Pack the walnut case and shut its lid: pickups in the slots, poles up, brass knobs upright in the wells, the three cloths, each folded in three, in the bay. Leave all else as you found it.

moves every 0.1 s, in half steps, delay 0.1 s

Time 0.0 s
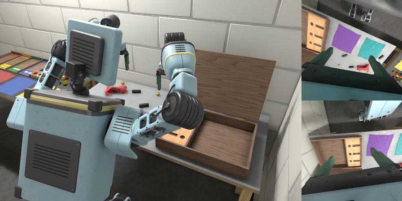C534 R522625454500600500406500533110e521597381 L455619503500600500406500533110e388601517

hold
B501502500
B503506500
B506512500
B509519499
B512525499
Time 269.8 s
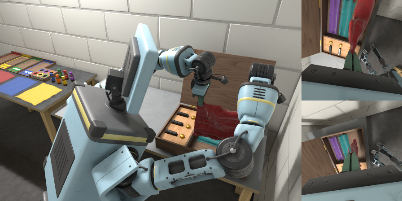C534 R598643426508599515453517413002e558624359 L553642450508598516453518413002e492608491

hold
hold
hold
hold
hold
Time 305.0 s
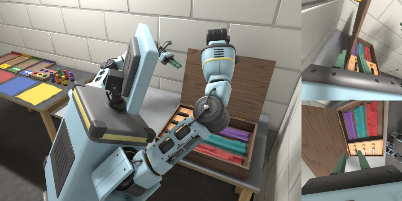C534 R571620469516594530455534417035e545606388 L543648561575540448455474415035e433648561

L522510487502502501496
L528514480
L534516476502500501495
L535516475
L534516476500500500494
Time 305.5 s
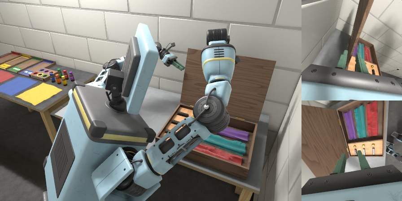C534 R571620469516594530455534417035e545606388 L550651556574541448454474415026e439648560

L530516478e517498496
L523514483
L514506491
hold
hold
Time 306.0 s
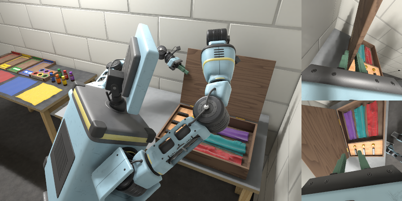C534 R571620469516594530455534417035e545606388 L556654551574541447454474415020e443648559

hold
L500500500500500500493
hold
hold
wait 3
L497498497501500498500
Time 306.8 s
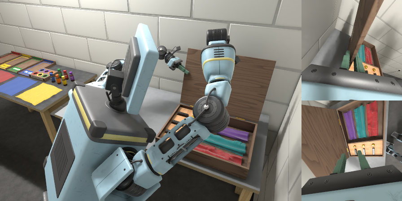C534 R571620469516594530455534417035e545606388 L556654552574541447454474415013e442648559

L495496493504500498500
L494496489505500497500
L493494486507500495500
L490494481511500494500
L487492478512500492500
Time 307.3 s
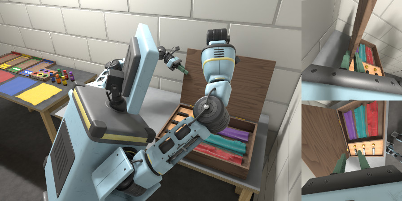C534 R571620469516594530455534417035e545606388 L554653549576542450454481413013e439648560

L485492474514502493500
L484494473515502492500
L484496470515500492500
L484498470515500492500
L484498470515500492500
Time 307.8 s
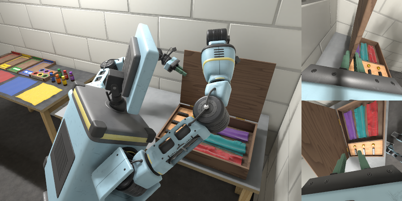C534 R571620469516594530455534417035e545606388 L550652541579542456453496412013e432647561

L485500471518500492500
L485500471518500492500
L484502470515500492500
L484502470515500492500
L485504471515500492500
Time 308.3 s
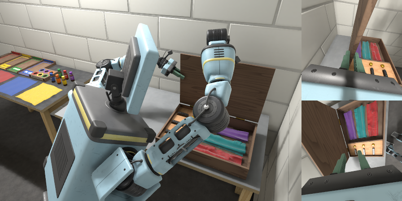C534 R571620469516594530455534417035e545606388 L546652533583542462453514413013e425647561

L485504471515500492500
L485508471515502492500
L485508474516500490500
L485508474516500490500
L485508471517500493500
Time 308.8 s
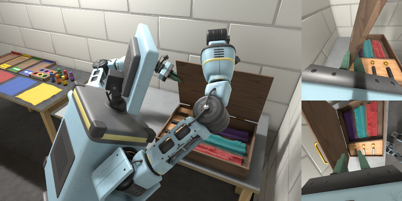C534 R571620469516594530455534417035e545606388 L542654526586540468455531416013e420647561

L487510473517500493500
L487512473515500492500e489494498
L485514474515500492500
L487514475516500490500
L487514475515500492500
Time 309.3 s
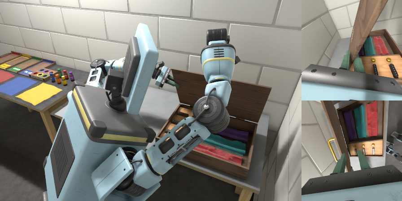C534 R571620469516594530455534417035e545606388 L538657519589537474458547422013e417646561

L487516475517500493500
L487516478517500493500
L489516480514500493500
L492514482512500492500
L493512486511500494500
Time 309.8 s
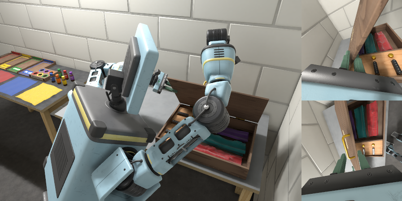C534 R571620469516594530455534417035e545606388 L535661512592534479462560429014e416649561

L494510489508500497500
L497508492505500497500
L497506495504500498500
hold
hold
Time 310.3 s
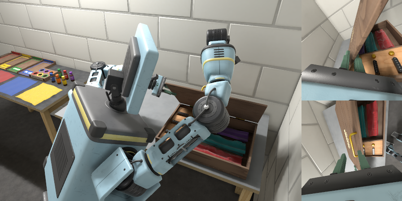C534 R571620469516594530455534417035e545606388 L533663510593533481464564433014e417650561

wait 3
R500506503502500501497
R502516504502500501492
R503526505
R503532508501500498495
R502536510e511512494
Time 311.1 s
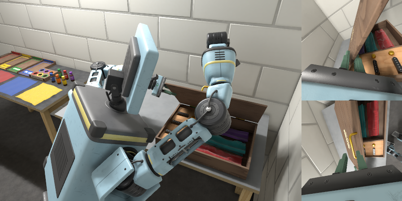C534 R572625470516594531455535418022e548609387 L533663510593533481464564433014e417650561

R503538508e510510495
R505536510
R505536512
R505536512
R505534512
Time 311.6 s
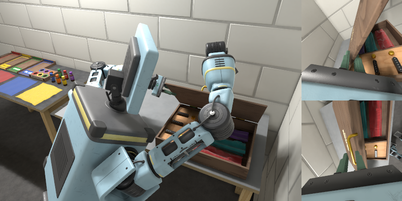C534 R573635473517594531455535418022e550613386 L533663510593533481464564433014e417650561

R505526510
R503520505
R502510504
hold
hold
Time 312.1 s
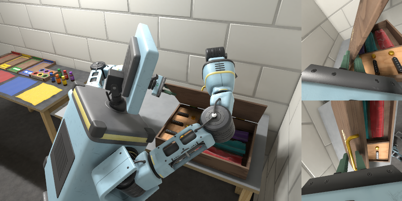C534 R574640475517594531455535418022e551615387 L533663510593533481464564433014e417650561

hold
R500500500500500500496
hold
R500500500500500500496
hold
R500500500500500500496
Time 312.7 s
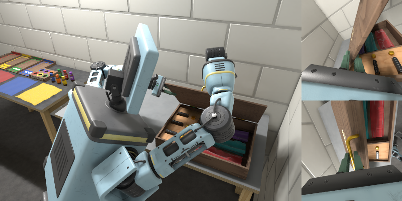C534 R574640475517594531455535418014e551615387 L533663510593533481464564433014e417650561

hold
R500500500500500500497
hold
hold
hold
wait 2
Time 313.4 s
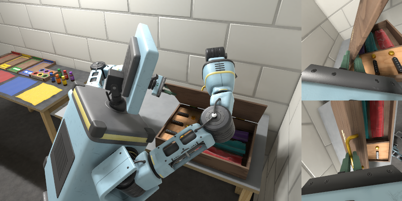C534 R574640474517594531455535418009e551615387 L533663510593533481464564433014e417650561

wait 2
L492496503500500500513
L479492506500500500521
L464488505
L457484507500502500508
L456484514
L459484520500500500507
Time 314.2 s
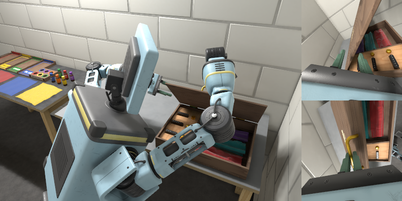C534 R574640474516594531455535418009e551615387 L525660512593533481463564433042e405650559

L470486532
L480488541500500500507
L485486548
L485486548500500500504
L487490539
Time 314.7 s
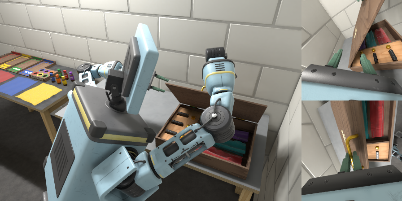C534 R574640474516594531455535418009e551615387 L519656522593532481464565433060e394651556

L490494526
L495496514
hold
hold
hold
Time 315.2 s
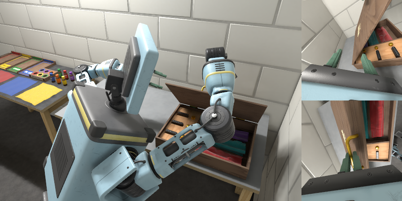C534 R574640474516594531455535418009e551615387 L517655527593532481464565433060e392651555

R498502499
R497504495
R495508490
R493512486498496499500
R492514482
R490516481e507502474
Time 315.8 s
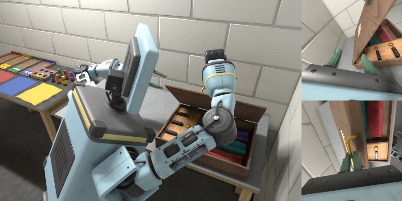C534 R572642472516594531456535418009e553617383 L517655527593532481464565433060e392651555

R488520477e508502467
R488524474500498497500
R488524474
R488526474501498498500
R488528474
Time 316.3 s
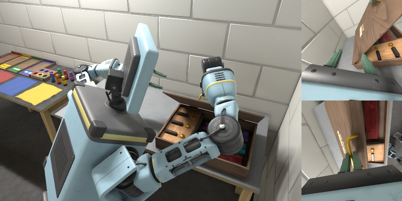C534 R569648466517593532456536418009e556619373 L517655527593532481464565433060e392651555

R488528474
R490528475500498497500
R490530475
R490532475501498498500
R491532477e503510469
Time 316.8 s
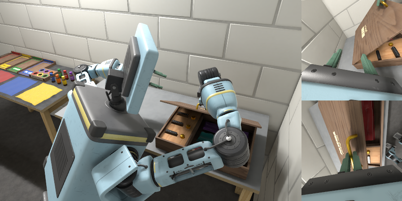C534 R565656459517593533456537418009e558624365 L517655527593532481464565433060e392651555

R493530478
R493530478500500497500
R493532478
R493534478500498497500
R494534479501498498500
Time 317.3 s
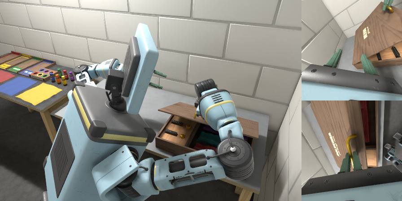C534 R562665453518592534457539419009e559627358 L517655527593532481464565433060e392651555

R496532480
R496534480500498497500
R496534480
R497534482500500497500e500510482
R497534482501500498500e499508480
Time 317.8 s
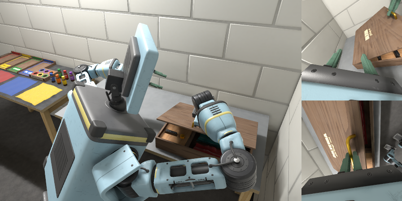C534 R560676449518592536457540419009e560632353 L517655527593532481464565433060e392651555

R498534485e501516480
R498536485500498497500e502518486
R499534486
R499532486500500497500 L500500500
R501530487
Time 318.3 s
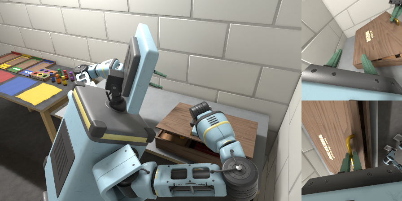C534 R558686446519591537458541420009e560637349 L517655527593532481464565433060e392651555

R502526489500500497500
R502520491
R502518491
R502512491501498498500
R504508493
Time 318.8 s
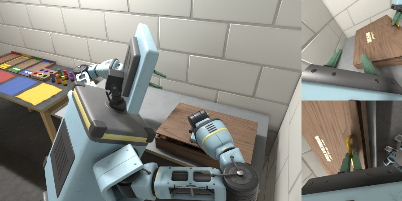C534 R557693444519590538458543420009e561641347 L517655527593532481464565433060e392651555

hold
hold
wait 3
R504500495
R502504494
R502506494
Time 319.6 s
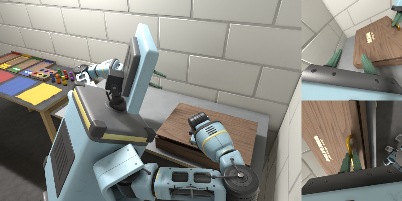C534 R557694444519590539458543420009e561642347 L517655527593532481464565433060e392651555

R502506494
R504508495
R504508495
R504506495
R504504495
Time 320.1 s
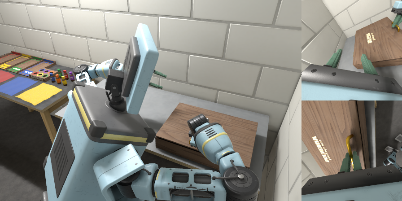C534 R557697444519590539458543420009e561643347 L517655527593532481464565433060e392651555

R504502495
R503502497
R503502497
R503504497
R504506495
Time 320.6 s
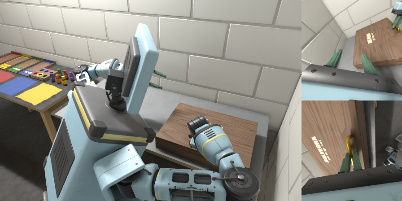C534 R557698444520590539458544421009e561644347 L517655527593532481464565433060e392651555

R504508495
R501500498500500500500
R501500498498500499500
hold
hold
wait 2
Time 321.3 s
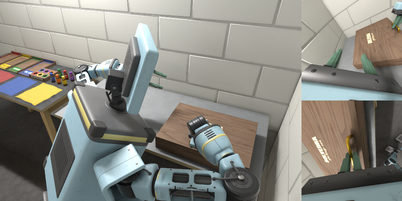C534 R557698444520590539457544421009e561644347 L517655527593532481464565433060e392651555

R503500497497498500513
hold
hold
hold
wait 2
R498490496
